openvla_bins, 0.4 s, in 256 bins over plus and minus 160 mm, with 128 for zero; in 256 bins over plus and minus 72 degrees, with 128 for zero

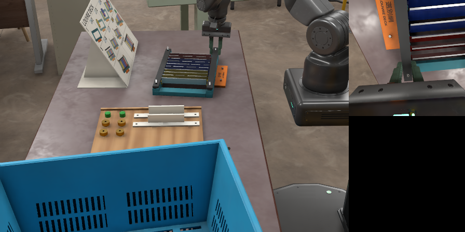R 165 -261 2118, -1 83 55, -99 -8 11, 21. Base. Camera 951, -2 -85 -53

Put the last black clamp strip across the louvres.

127 136 134 125 129 126 1 128 128 128
